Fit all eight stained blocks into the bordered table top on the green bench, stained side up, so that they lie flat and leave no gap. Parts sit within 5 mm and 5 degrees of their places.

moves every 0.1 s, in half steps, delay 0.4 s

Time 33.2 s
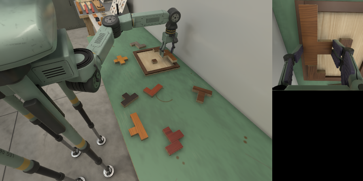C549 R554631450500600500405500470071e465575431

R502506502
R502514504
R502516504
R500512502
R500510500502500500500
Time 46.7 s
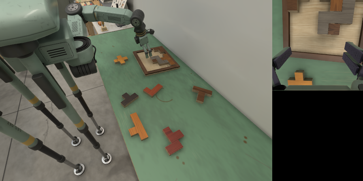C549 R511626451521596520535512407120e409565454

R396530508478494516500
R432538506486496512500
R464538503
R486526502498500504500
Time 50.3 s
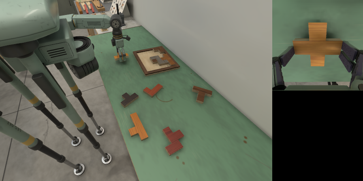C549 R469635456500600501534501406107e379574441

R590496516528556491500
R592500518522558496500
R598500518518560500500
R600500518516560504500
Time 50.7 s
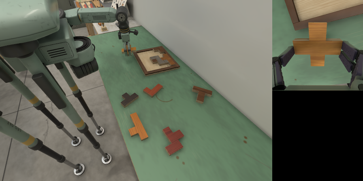C549 R486626459508599515501515401107e389569447

R600500518514560506500
R596500516512558508500
R592502516504556514500
R586504514494552520500
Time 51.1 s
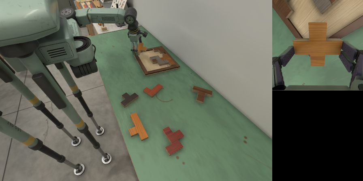C549 R502626462517596523466528410107e402570453

R578508512483550528500
R570512510479546530500
R564524509481542526500
R558536509486538518500
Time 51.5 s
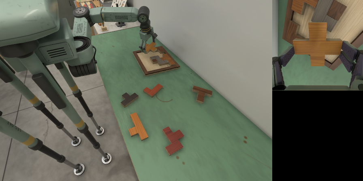C549 R525626466519596520427528437107e420571458

R540542507492526510500
R522538504498514504500
R506524502
hold
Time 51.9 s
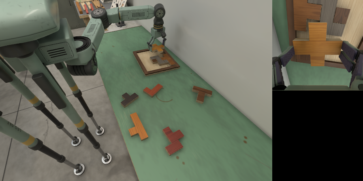C549 R539629468503600502407503462107e445573460

hold
R500500500
hold
R500504500
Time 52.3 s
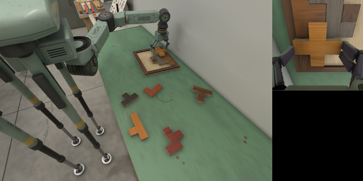C549 R544636469500600500404500471107e454578459

R500506502500500498500
R500510502
R500510500
R500512500
R500514500
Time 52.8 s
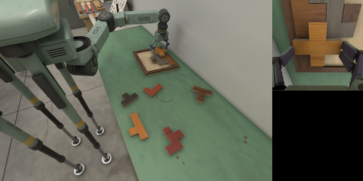C549 R544636469500600500404500471107e454578459

R500516500
R500516500
R500514500
R500510500
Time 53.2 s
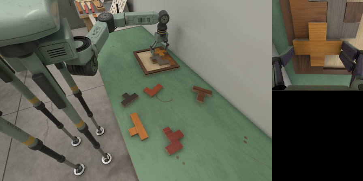C549 R544639469501600500404501471107e453579459

R500506500
hold
hold
R500500500500500500510
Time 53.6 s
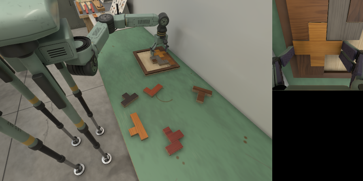C549 R544642469501600500404501471107e453581459

R500500500500500500507
hold
hold
R500490500
R500474500
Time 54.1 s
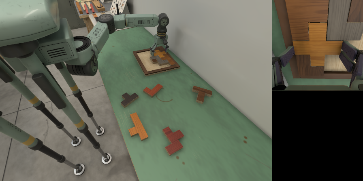C549 R544642469500600500404500471108e453581459

R498452490500504500460
R495434470502510498460
R491434446510518490460
R488448420521526478460
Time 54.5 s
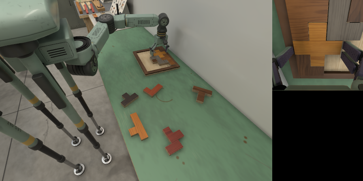C549 R544642469500600500404500471114e453581459

R484468400527534469460e428480506
R484484390527536469465e436488503
R481494384519538478500e460494501
R479500374510540492500e492494498
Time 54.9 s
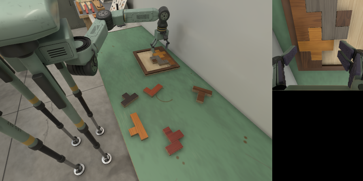C549 R543630463503600503403504478096e450574459

R477500368502542504500
R477500370500542510500
R477500368498542514500
R477500366496544518500
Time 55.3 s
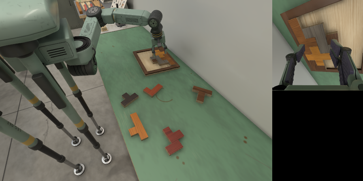C549 R539626442526595518403525505060e438571460

R477502372493542524500
R475504371491542534500
R477508382491538534500
R482512392495534528500
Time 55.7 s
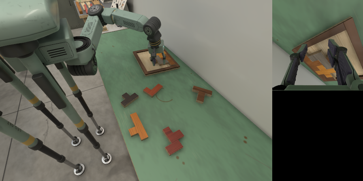C549 R535625418527595513407522530053e444568458

R486518420496526518500
R491522448498518508500
R493520472498510504500
R498512488
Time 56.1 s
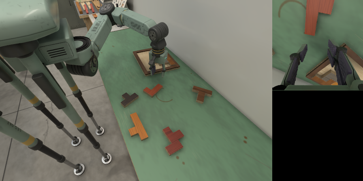C549 R529626389508600502419505559053e463566453

hold
hold
hold
R502514502500500498500
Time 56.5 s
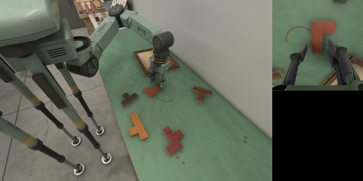C549 R527630376500600501428499569053e474568449

R504530504
R502542504
R500544502498500500500
R500538500
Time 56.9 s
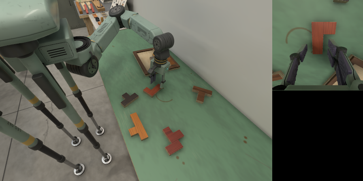C549 R527631376500600500428499570053e475568449

R500526500
hold
R500504500
hold
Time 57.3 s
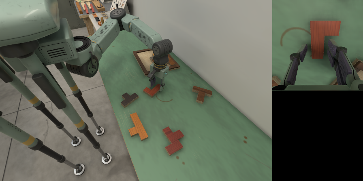C549 R528639377500600500428500570053e475572450

R500500500500500500460
R500500500500500500460
R500500500500500500460
R500500500500500500460
R500500500500500500460
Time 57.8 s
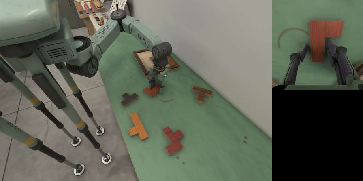C549 R528642377500600500428500570053e475573450

hold
hold
hold
hold
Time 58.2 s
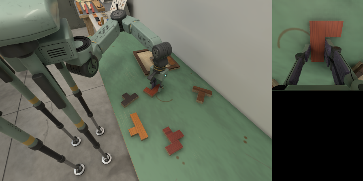C549 R528642377500600500428500570035e475573450

hold
R500480504500498500500
R500458510500492500500
R499440530500478498500
R495438552500462496500
R494448570500448492500
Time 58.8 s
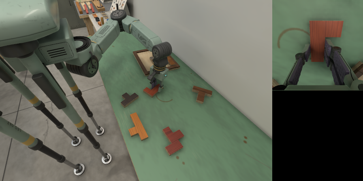C549 R528642377500600500428500570035e475573450

R494462580502440486500
R496478582502440484500
R496488584502440482500
R496494584502438482500
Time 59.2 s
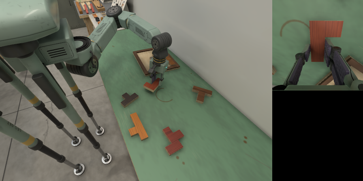C549 R527631382502600500419502558035e468568452

R494498584500438486500
R494500584498438488500
R494500588498438488500
R494498588498438488500
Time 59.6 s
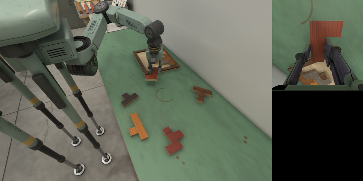C549 R526626399512599503403512519035e450564456

R494498586496438488500
R494500586496436486500
R494500586498438484500
R492500586496438486500
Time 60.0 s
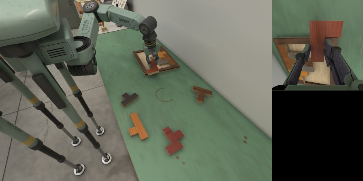C549 R525626417519598509405521475035e436564458

R492498588494438488500
R494500586490440492500
R494500586486438496500
R492500582482440504500
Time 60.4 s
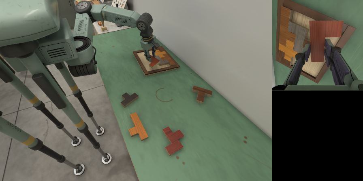C549 R524626434523596516428528436035e425564457

R492502574476444511500
R492504574474444517500
R492510570476446517500
R493514566480450514500
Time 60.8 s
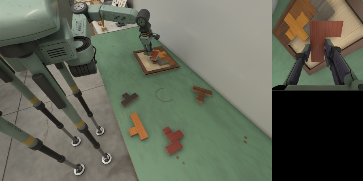C549 R522626453521596518465525410035e420565457

R495520560486456510500
R495524546494466506500
R497526530500478502500
R498518514502490500500
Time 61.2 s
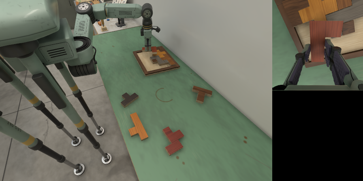C549 R520627468506600506503506400035e427566458

hold
hold
R500500500500500498500
hold
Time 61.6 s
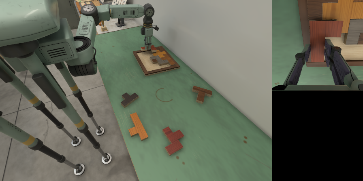C549 R519631478500600500527500404035e431568459

hold
R500504498
R500508498
R500510500
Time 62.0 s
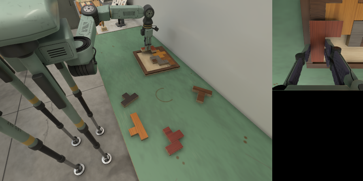C549 R519632479500600501529500404035e431569459

R500510500
R500512500
R500516500
R500516500
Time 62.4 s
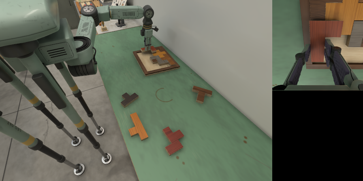C549 R519633479500600500529500404035e431569459

R500516498
R500514500
R500510500
hold
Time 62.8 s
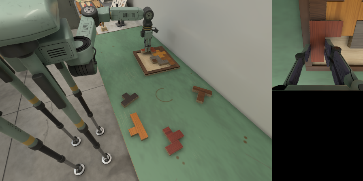C549 R519636479500600500529500404035e431571460

R500502500
hold
hold
R500502500498500500510
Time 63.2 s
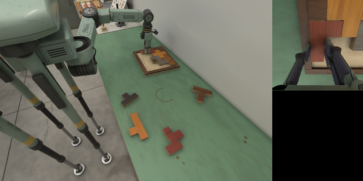C549 R519639479500600500529500404035e431572460

R500502500498500500507
hold
hold
R500490498
R502472498500502500500
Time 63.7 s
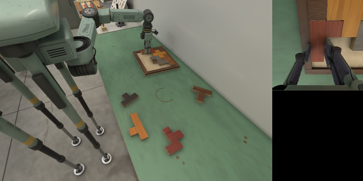C549 R519639478500600500529500404036e431572460

R512456484502510500540
R529450461506524498540
R545456439510538492540e514482496
R554466429518546486540e508490498
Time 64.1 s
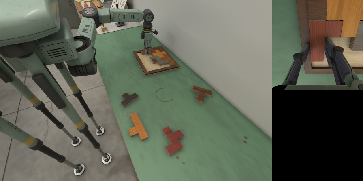C549 R519638478500600499529499404042e431572460

R556480425524548481540e506490498
R560488421526550479540
R560492419524550479540
R562494415522552484539
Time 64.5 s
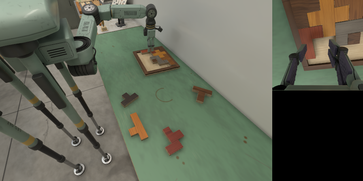C549 R526628470504600504510504401060e433568459

R566498408518556490500
R568500406512558498500
R570500402510558502500
R570500402510558504500
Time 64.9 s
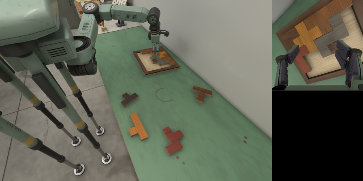C549 R538626453522596518476523406095e435566458

R568500404510558504500
R570500402510560504500
R570500402512558504500
R570498398512558502500
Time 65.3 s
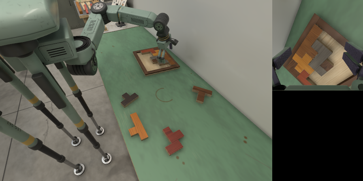C549 R552626433530594516441532426120e448565457

R570498400512558504500
R566500406508556510500
R562502411506554520500
R556504415505552528500
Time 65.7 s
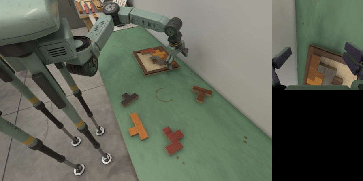C549 R567626413532594510415534460120e466566452

R554506419503550532500
R552508423501548532500
R548514425501546528500
R544522429500542520500
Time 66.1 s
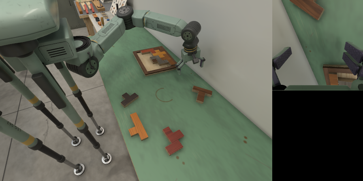C549 R580626394525597504403525498120e486567442

R539528443500534512500
R527532465500524504500
R514524484502512500500
R506512494
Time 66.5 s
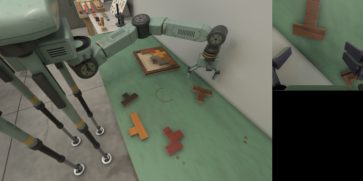C549 R591628378503600499405503532120e506571422

R502502498500500498500
hold
hold
hold
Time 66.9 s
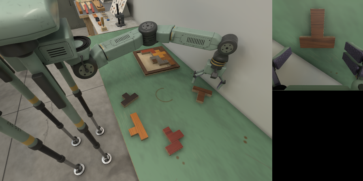C549 R595634371499600500411499546120e514576411

R500516500
R498532500502502500500
R498546500
R500546500
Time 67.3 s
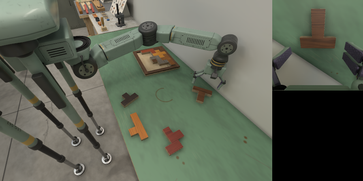C549 R596634371500600499411500545120e514576411

R500540500
R500528500
R500514500
hold
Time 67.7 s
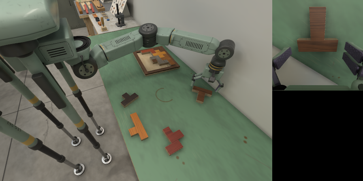C549 R595640371500600500411500546120e515579411

hold
R500500500500500500460
R500500500500500500460
R500500500500500500460
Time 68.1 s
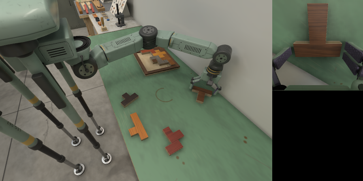C549 R595645371500600500411500546120e515582412

R500500500500500500460
R500500500500500500460
R500500500500500500490
R500500500500500500490
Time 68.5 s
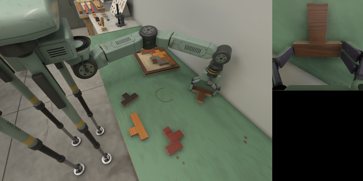C549 R595645371500600500411500546110e515582412

R500500500500500500490
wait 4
R498482502500498500500
R494460506500496498500
R482438520500486496500
R467428537498474494500
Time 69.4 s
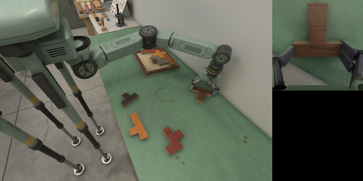C549 R595645371500600500411500546107e515582412

R451432555498462486500
R442448567497454476500
R436466571497450468500
R434478572495450466500
